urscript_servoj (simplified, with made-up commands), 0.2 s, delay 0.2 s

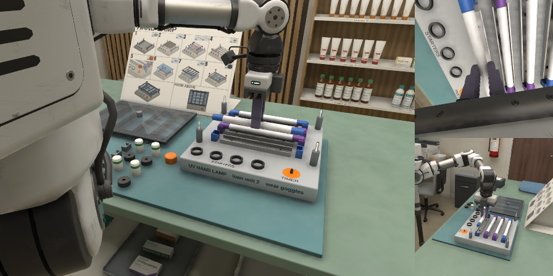R joints -43 107 90 102 73 87 32, 732 -79 120, 0 0 -100, 100 -1 0, 15. Torso joints 620. Base. Camera 145 -184 394, 82 32 -48, 36 -93 1
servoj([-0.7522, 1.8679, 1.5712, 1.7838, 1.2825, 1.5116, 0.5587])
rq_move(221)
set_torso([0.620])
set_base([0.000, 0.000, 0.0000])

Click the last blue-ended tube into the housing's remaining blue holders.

servoj([-0.7492, 1.8362, 1.6103, 1.8011, 1.3237, 1.4732, 0.5473])
rq_move(255)
